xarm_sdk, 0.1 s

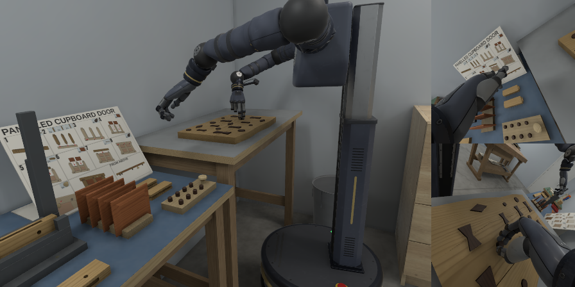R 391 -181 882, -1 3 -100, -24 97 3, 8, tips 15 35 123, 24 59 125, 5 59 125, -10 43 56, -21 42 51. L 466 385 973, 0 0 -100, -100 0 0, 0, tips 64 -96 80, 23 -81 105, 5 -84 111, -13 -78 106, -32 -69 91. Base. Camera 92 1173 1133, 30 -91 -27, -95 -30 -5
right.set_servo_cartesian([391.0, -180.7, 882.4, 178.5, 0.1, -165.9])
right.set_gripper_position(74)
right.move_thumb(14.7, 35.3, 123.5)
right.move_index(24.3, 58.6, 124.8)
right.move_middle(5.5, 58.7, 124.6)
right.move_ring(-10.3, 42.9, 56.2)
right.move_little(-21.5, 41.7, 51.2)
left.set_servo_cartesian([465.8, 384.9, 973.1, -179.8, 0.2, -90.1])
left.set_gripper_position(0)
left.move_thumb(64.2, -96.0, 79.7)
left.move_index(23.2, -80.6, 104.8)
left.move_middle(4.5, -84.2, 110.8)
left.move_ring(-13.4, -78.0, 105.9)
left.move_little(-31.5, -68.6, 91.1)
base.move(0.0, 0.0, 0.0)

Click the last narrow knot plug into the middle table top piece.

right.set_servo_cartesian([390.9, -180.6, 877.6, 178.5, -0.1, -165.8])
right.set_gripper_position(0)
right.move_thumb(16.7, 57.6, 115.1)
right.move_index(21.1, 46.6, 119.8)
right.move_middle(5.5, 48.1, 120.1)
right.move_ring(-10.4, 43.1, 55.6)
right.move_little(-21.3, 40.8, 51.0)
left.set_servo_cartesian([466.6, 384.9, 972.7, -179.9, 0.2, -90.1])
left.move_thumb(63.6, -96.5, 79.2)
left.move_index(23.3, -80.5, 104.8)
left.move_ring(-13.4, -77.9, 105.9)
left.move_little(-31.6, -69.2, 91.7)
